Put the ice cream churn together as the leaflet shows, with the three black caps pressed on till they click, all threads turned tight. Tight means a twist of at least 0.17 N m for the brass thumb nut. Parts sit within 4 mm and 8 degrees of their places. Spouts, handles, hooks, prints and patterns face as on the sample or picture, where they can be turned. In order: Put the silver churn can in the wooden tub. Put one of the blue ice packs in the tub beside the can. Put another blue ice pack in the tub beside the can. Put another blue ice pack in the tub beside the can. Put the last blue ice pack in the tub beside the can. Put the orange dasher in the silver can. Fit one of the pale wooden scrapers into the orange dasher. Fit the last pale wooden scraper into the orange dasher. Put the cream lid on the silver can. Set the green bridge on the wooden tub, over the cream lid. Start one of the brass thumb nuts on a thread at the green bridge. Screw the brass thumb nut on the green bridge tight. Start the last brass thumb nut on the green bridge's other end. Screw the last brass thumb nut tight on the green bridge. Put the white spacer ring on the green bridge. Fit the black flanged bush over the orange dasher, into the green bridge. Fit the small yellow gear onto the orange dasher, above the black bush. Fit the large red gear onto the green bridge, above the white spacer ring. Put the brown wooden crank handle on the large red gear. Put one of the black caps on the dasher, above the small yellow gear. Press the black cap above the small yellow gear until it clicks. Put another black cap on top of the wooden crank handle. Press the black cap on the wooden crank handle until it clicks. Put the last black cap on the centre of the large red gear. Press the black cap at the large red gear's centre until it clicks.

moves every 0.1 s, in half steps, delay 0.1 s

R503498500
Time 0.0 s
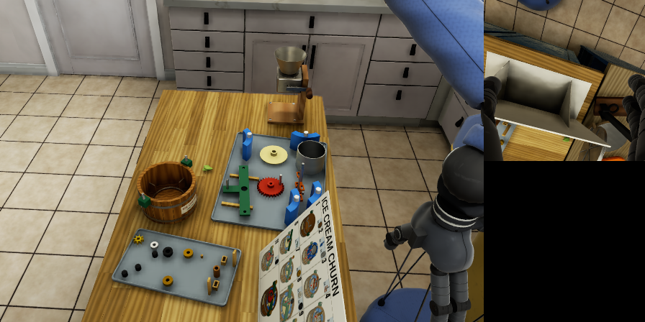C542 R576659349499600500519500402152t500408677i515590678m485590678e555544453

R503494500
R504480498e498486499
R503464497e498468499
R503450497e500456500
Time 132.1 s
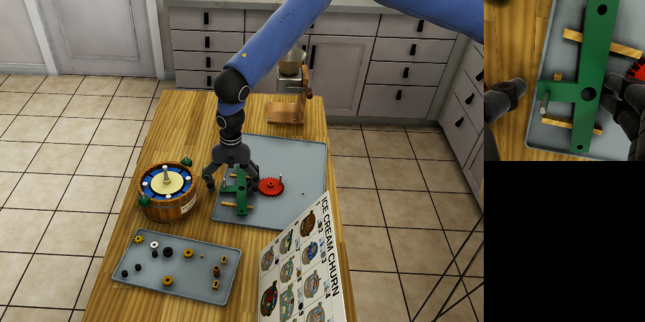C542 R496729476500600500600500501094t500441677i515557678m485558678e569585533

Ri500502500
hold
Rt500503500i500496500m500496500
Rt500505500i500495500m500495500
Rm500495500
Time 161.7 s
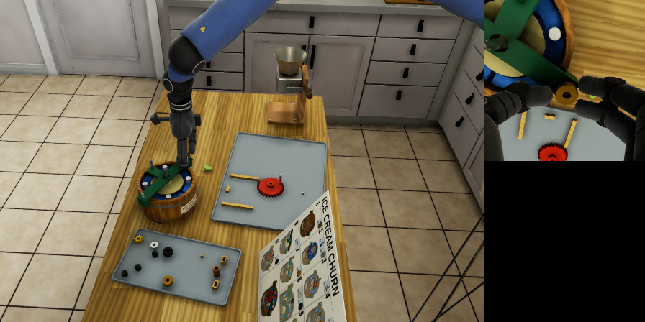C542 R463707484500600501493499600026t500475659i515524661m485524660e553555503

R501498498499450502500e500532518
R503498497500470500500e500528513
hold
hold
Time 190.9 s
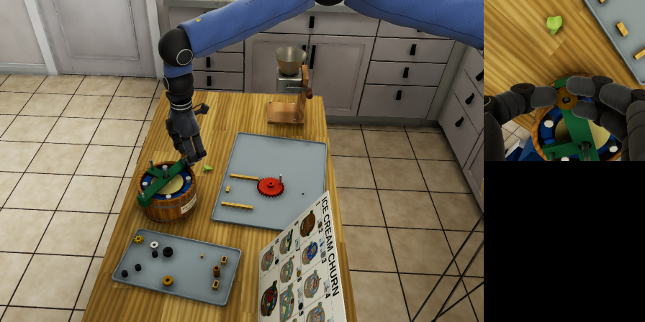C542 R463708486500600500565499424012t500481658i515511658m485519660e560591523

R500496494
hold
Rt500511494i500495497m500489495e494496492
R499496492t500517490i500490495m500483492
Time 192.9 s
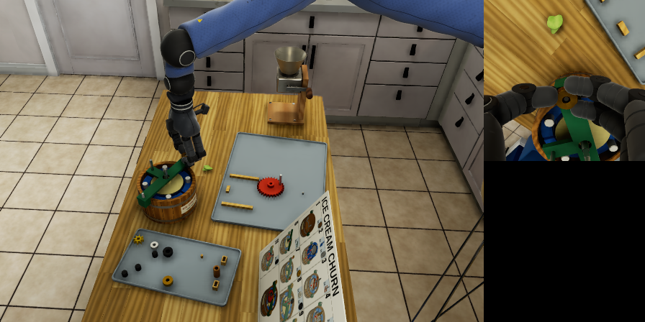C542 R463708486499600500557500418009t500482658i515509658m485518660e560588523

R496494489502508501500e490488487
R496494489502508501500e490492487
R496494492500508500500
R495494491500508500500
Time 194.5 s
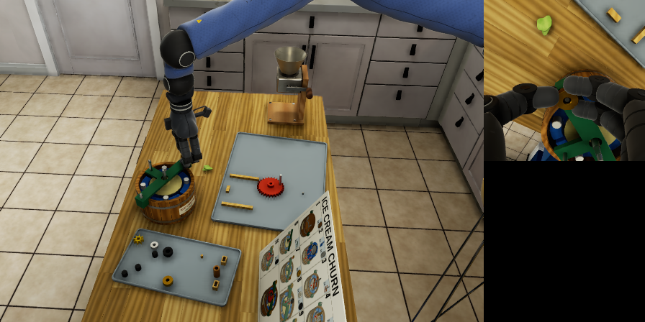C542 R462708485500600500541500409008t500483658i515508658m485519660e559587522

hold
Rt500516490i500497498m500480490
Rt500507496i500498499m500491496
Rt500499500i500501500m500499500
Rt500498500i500502500m500501500
Rt500497500i500503500m500502500
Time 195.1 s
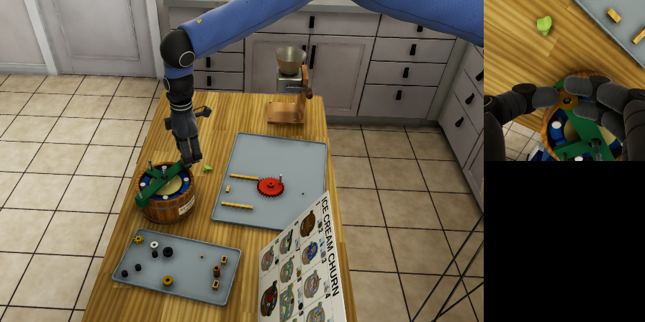C542 R463708485500600500541500409011t500482658i515509659m485521661e559586522

Rt500496500i500504500m500503500
Rt500490500i500517500m500509499
Ri500520500m500510499
Ri500522501m500509499
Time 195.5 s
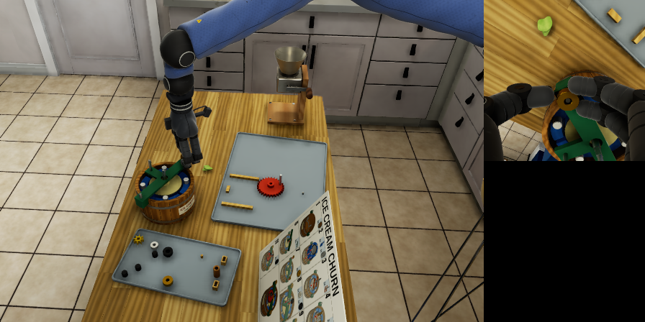C542 R463708485500600500541500409024t500475658i515517659m485527661e559586522

Rt500498500i500509501m500501500
Ri500500501m500496500
R501484498
R503470497
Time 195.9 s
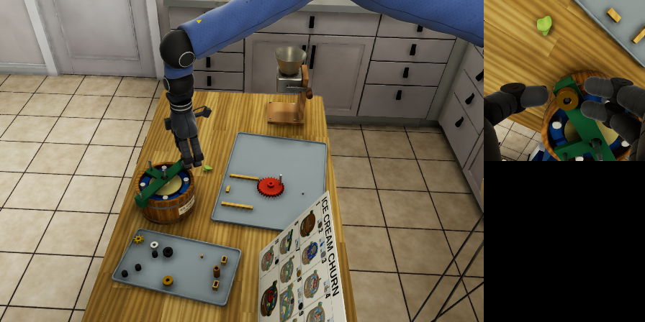C542 R463708485500600500540500409036t500471658i515530660m485530660e559586522

R508460481500498500500
R516462459500496500500e496474492
R523474426500484500500e485460474
R527488397500472500500e477470465
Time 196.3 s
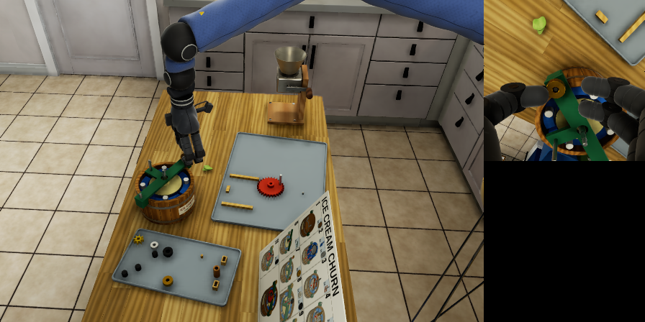C542 R464701480499600500543500410034t500471658i515528660m485528660e560582522

R522502380501458498500e468490455
R516514375500450500500e458498441
R509522374500444500500e454502433
R503522375500444500500
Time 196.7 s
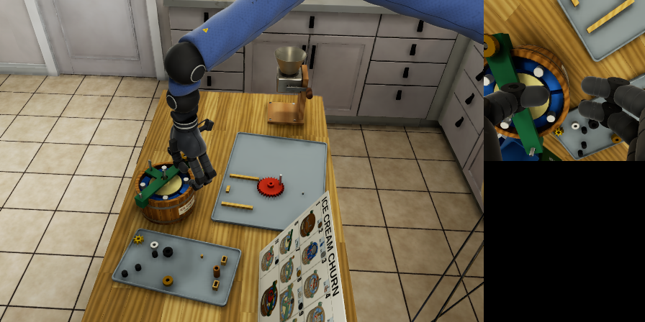C542 R469703455500600500569501428034t500471658i515528660m485528660e554577513

R498524375500444500500
R492528376500444500500e452530418
R485530378500444500500e452530410
R478534380499444502500e453526400
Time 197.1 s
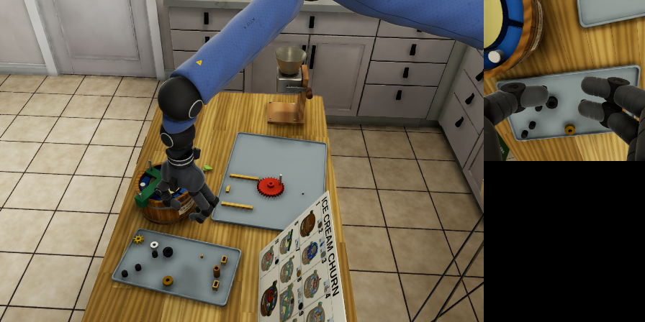C542 R467709429500600501592500462034t500471658i515528660m485528660e544579497

R468534382499446502500
R466540388499450502500
R465546402499462502500
R468550426500476503500
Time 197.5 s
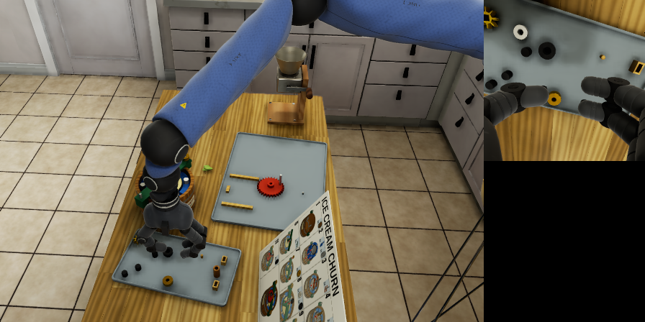C542 R460717405500600500600500499034t500471658i515528660m485528660e535584474

R479546454500488503500
R491538477
R497520495
hold
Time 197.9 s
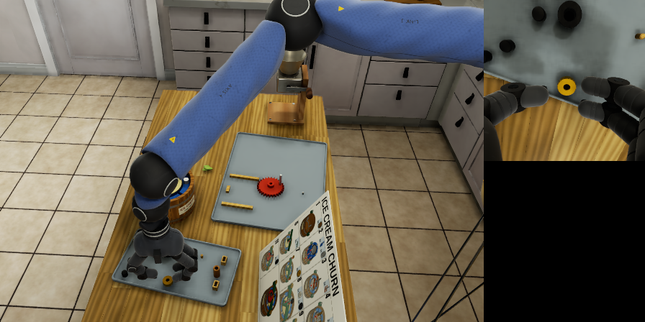C542 R456727397500600500600500507034t500471658i515528660m485528660e531591461

R503498500
hold
R503500497
R504506495
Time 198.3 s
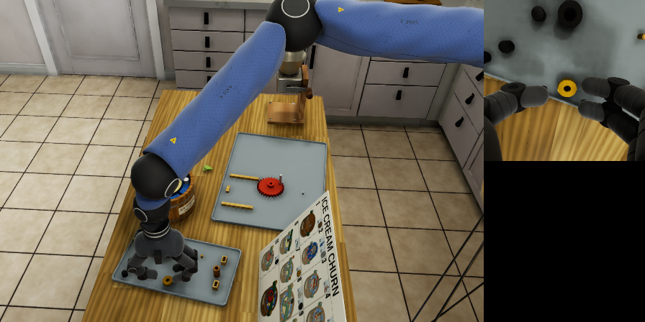C542 R456727397499600500600501507034t500471658i515528660m485528660e531592461

R507514495
R507516495
R504512498
R501508498
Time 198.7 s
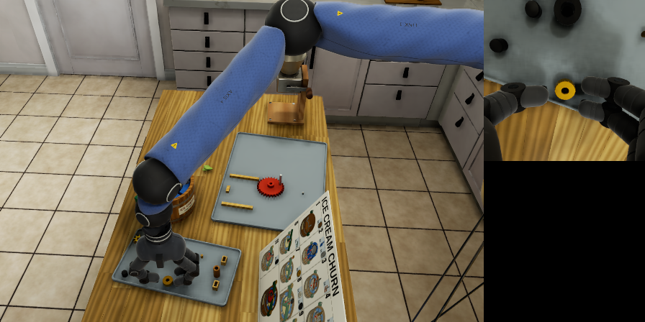C542 R457730396499600500600501507034t500471658i515528660m485528660e531594461

R501508498
R503506497
hold
hold
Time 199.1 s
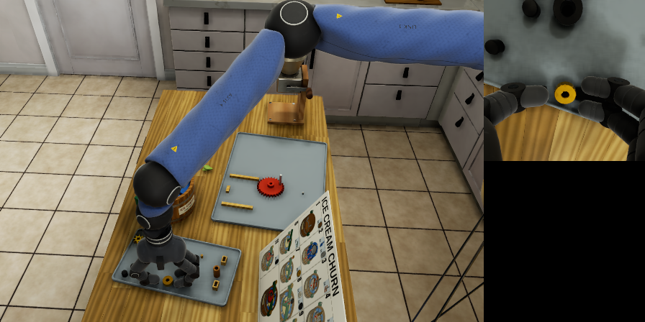C542 R457732396499600500600501507034t500471658i515528660m485528660e531595460

Rt500502500i500498500m500498500
Rt500504500i500495500m500495500
hold
Rt500504500i500495500m500495500
Ri500495500m500495500
Rt500503500i500495500m500495500
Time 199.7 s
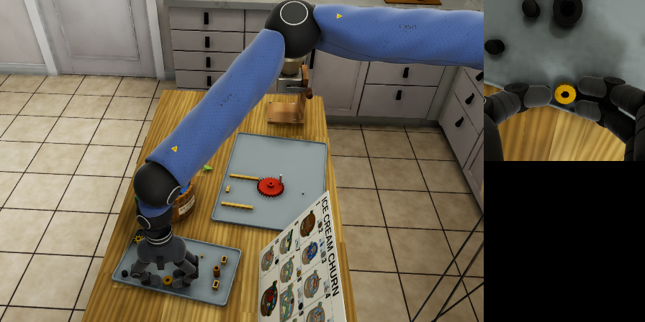C542 R457732396499600500600501507026t500475658i515523660m485523660e531595460

Rt500503500i500495500m500495500
Rt500503500i500495500m500495500
Rt500504500i500495500m500495500
Rt500504500i500495500m500495500
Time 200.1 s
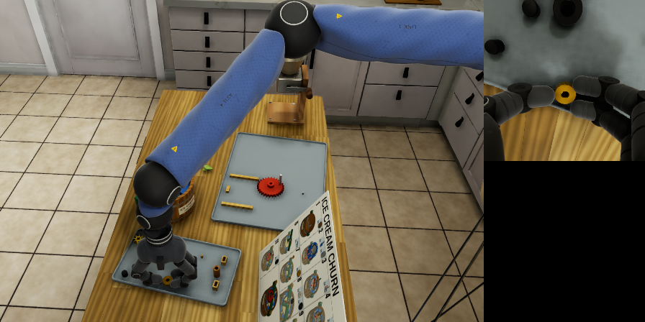C542 R457732396499600500600501507017t500478659i515517660m485517660e531595460

Rt500500499i500499500m500499500
Rt500503498i500498498m500498498
Rt500505496i500496497m500496497
Rt500507497i500495497m500495497
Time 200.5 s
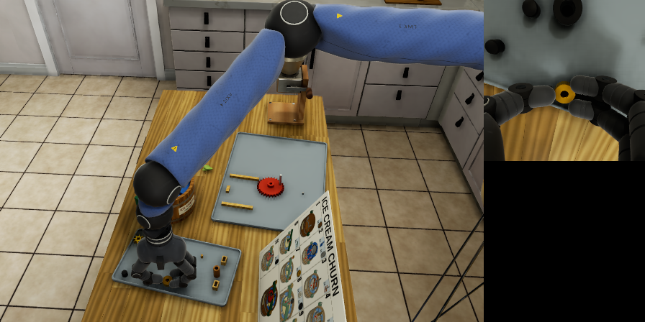C542 R457732396499600500600501507015t500478659i515516660m485516661e531595460

hold
R500486503t500507497i500494497m500493497
R498472509500496500500
R490456531500480500500i500493497e502464504
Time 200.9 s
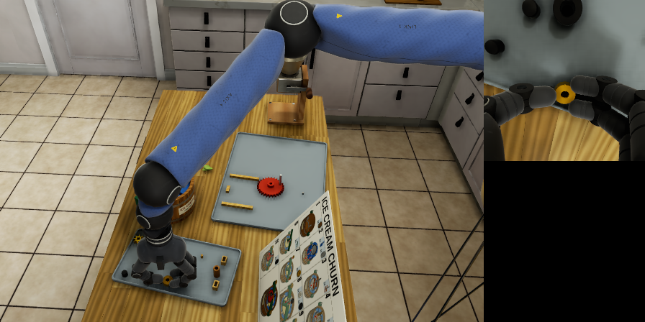C542 R457732397499600500600501507014t500480658i515516660m485516660e531595461

R482446553500458500500
R476440566500438500500
R478448570501422498500
R475442570500412500500
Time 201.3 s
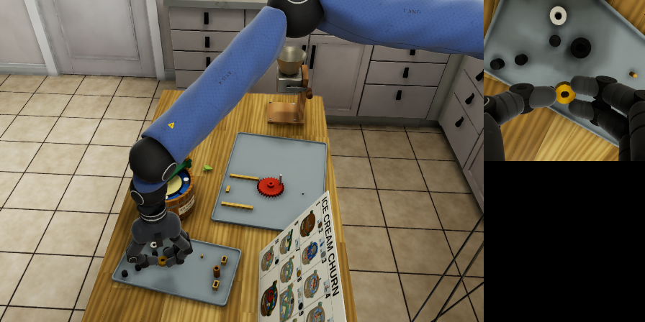C542 R453722406500600500594500534014t500480658i515516661m485516661e532584465

R475442567500410500500
R476442569502410501500
R476444569502412501500
R476444572500412500500e513444488
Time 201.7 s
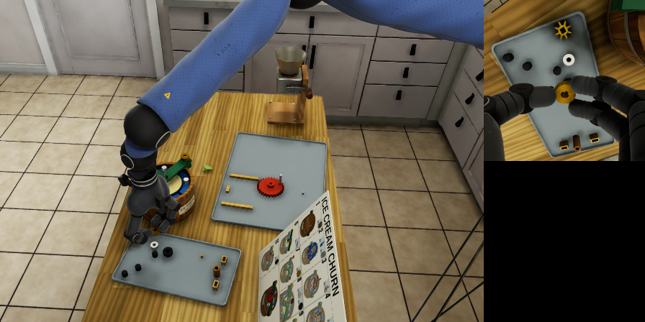C542 R447711421500600500554500584014t500480658i515516661m485516661e534569467

R475448573500412500500e513452485
R475454573502420501500e509480502
R473460576502434501500e503508524
R481484560500460500500e498530524
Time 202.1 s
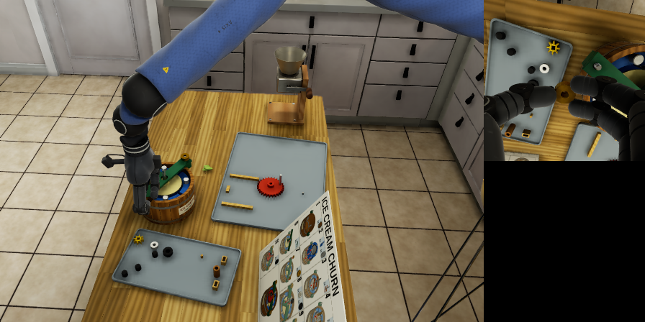C542 R442701437499600500495500600014t500480658i515516661m485516661e537558467

R488502537500482500500e493540515
R496512515t500506498i500493496m500493496e492536504
R499504504e493526499
Re495526503
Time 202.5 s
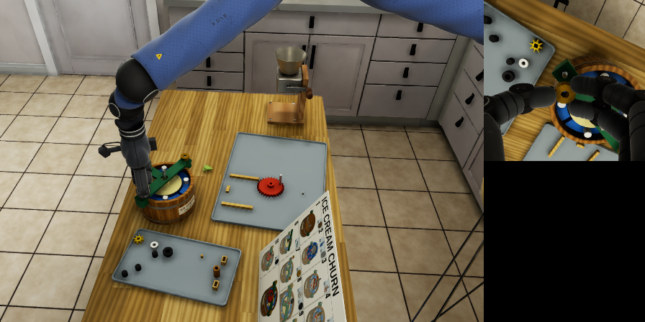C542 R438700447500600499475501597014t500480658i515516661m485516661e538562472

hold
R503500500
hold
hold
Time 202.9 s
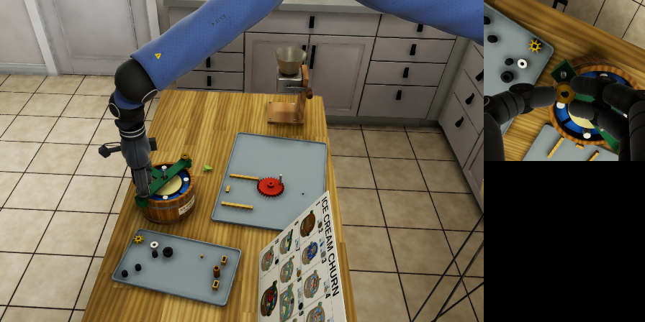C542 R438700447500600500476500597014t500479658i515516661m485516661e538564473

hold
hold
R498496496503500500500e490522484
R495500493505500497500e485532469
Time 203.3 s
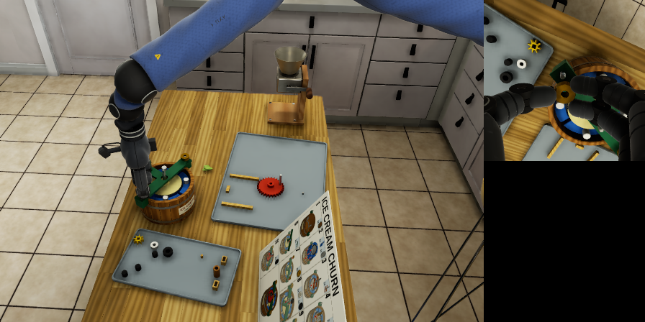C542 R438701447500600500476500597014t500479658i515516661m485516661e537564473

R492502491507500495500
R492502491507500495500
R493502489505500497500e484532460
R496504492504500498500e485538469
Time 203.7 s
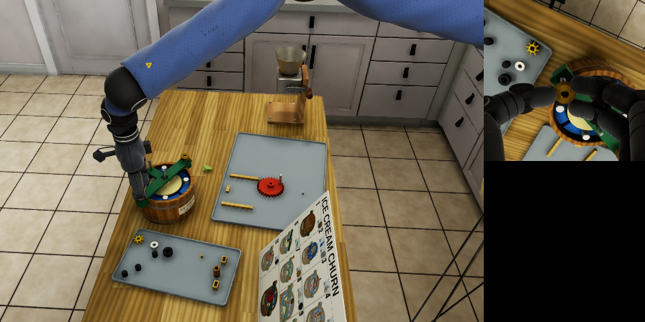C542 R436701446503600504476497597014t500479658i515516661m485516661e535568467

R498504493504500498500e490536478
R501506498
R501508498
R503510497500500500500
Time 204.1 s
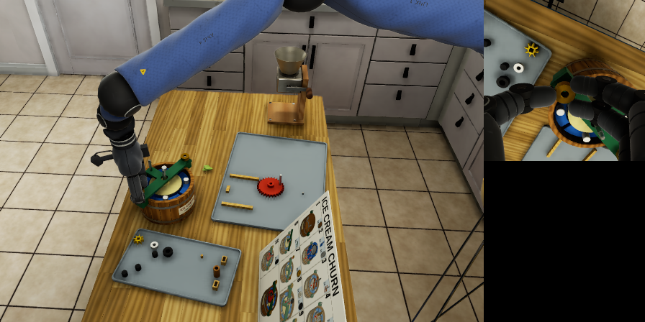C542 R435703446504600506476495597014t500479658i515516661m485516661e534572464

R503510497
hold
hold
Rt500506499i500492496m500492495
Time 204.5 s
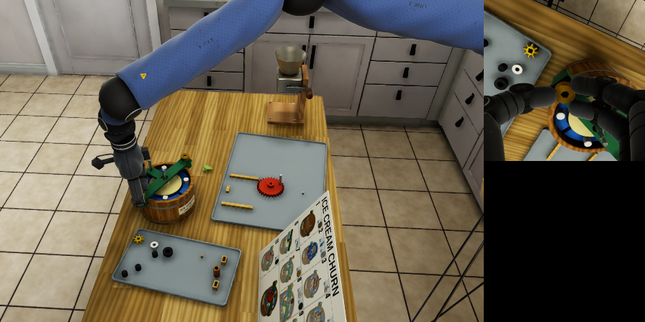C542 R435705446504600506476495597014t500480658i515516660m485516661e533574464

Rt500504499i500493496m500493495
Rt500503500i500494497m500494496
R503496497500510500500t500504499i500494496m500493496
R503496497500522500500i500493496e494532495
R501498498500542500500t500505498m500492495
R501498498500564500500
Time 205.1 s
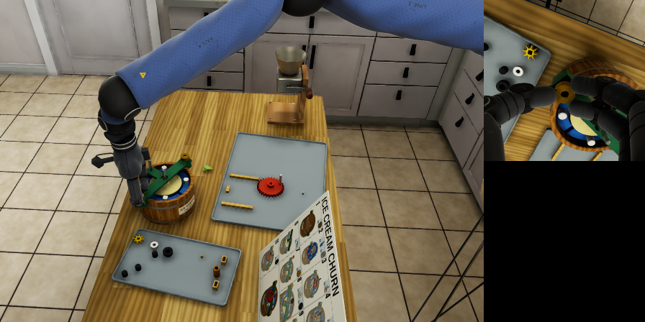C542 R435705446505600505483496598014t500479659i515516660m485516661e533575465

R501498498500588500500
R501498498500606500500
R501498498500614500500
R503498497501614498500
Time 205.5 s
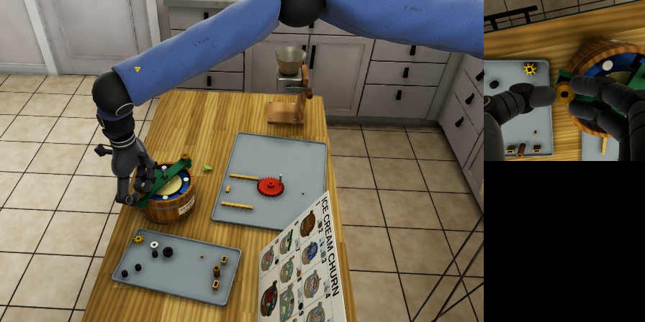C542 R435705446506600502541496591014t500479659i515515660m485516661e533582468

R503498497501610498500
R503498497500608500500
R503498497500606500500
R503500497498604499500
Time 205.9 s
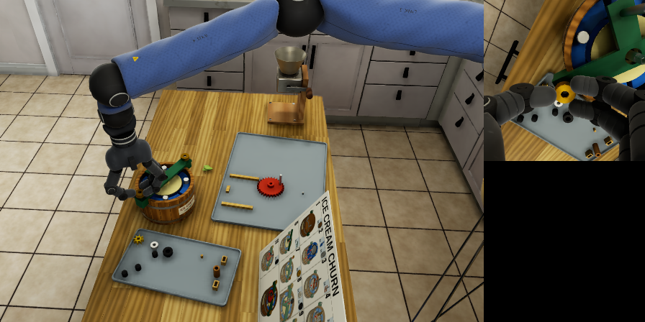C542 R435705446506600497594496533014t500480659i515516660m485516661e534590474

R503500497498602499500
R504500495498600499500
R504500495500598500500
R504500495500596500500
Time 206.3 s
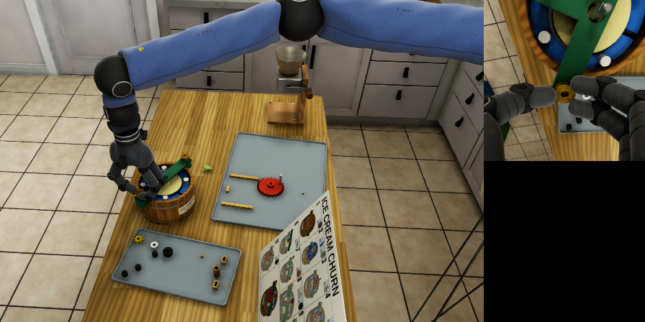C542 R435705446502600493592495461014t500479658i515516660m485516661e536596481

R504500495498596499500
R504500495498598499500
R502500494500598500500
R502500494500596500500e503524503
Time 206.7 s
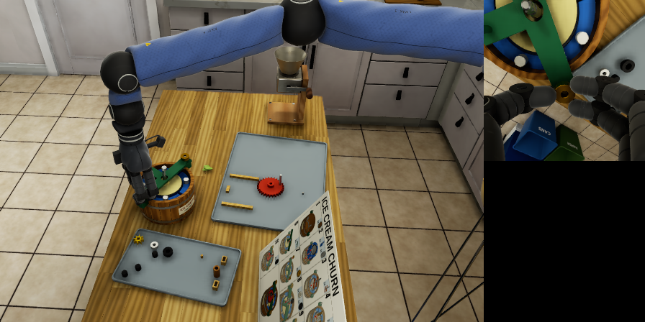C542 R436705446497600494544496410014t500479658i515515660m485516660e539602488

R502500494500596500500
R502500494498598499500
R502500494498598499500
R502500494500596500500
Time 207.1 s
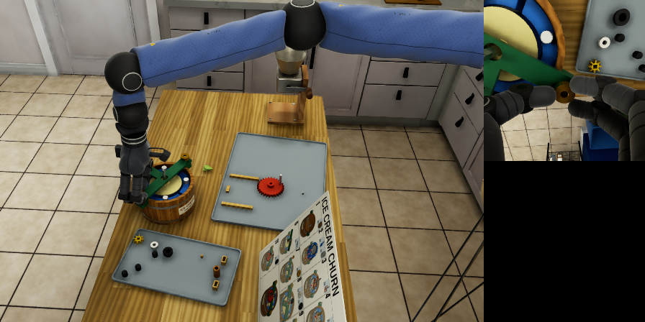C542 R436705446494600497475496403014t500479658i515515660m485516660e540607490

R502500494500596500500e493512481
R502500494500594500500e491500477
R502500494500594500500e489494473
R502500494500594500500e486486470
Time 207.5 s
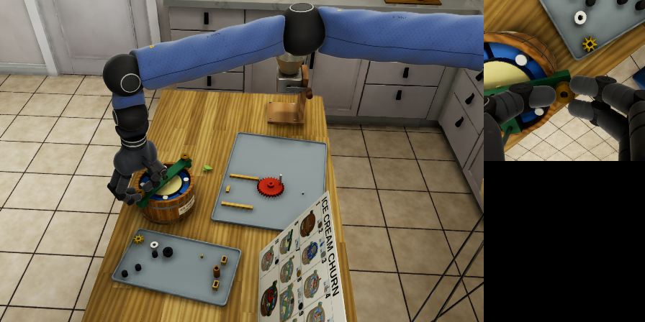C542 R435705446493600502418495442014t500479658i515515660m485515660e539609488

R502500494500596500500e484482466
R502500494500594500500e486488464
R502500494500586500500e488492464
R502500494500572500500e486492464
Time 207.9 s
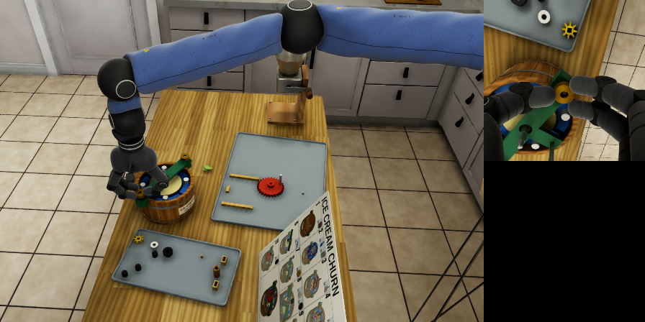C542 R435705446496600506400495508014t500479658i515515660m485515660e537605483

R502500494500552500500e490490471
R504500495500530500500
R504500495500512500500
hold
